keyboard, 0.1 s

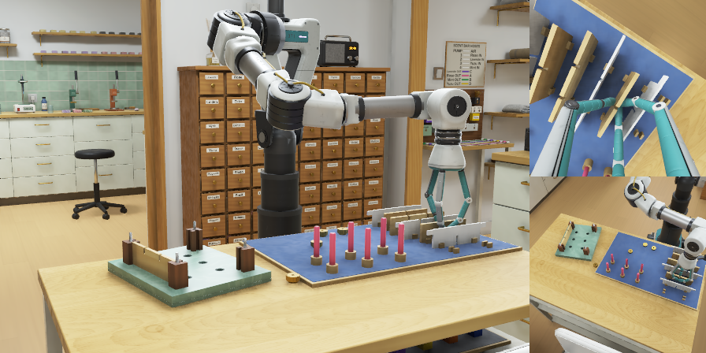R 424 347 1377, 0 100 0, 44 0 -90, 3, tips 0 -10 199, 5 5 198, -5 5 199. Base. Camera 1145, 0 16 99, 100 0 0

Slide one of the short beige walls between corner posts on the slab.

> r10 x3
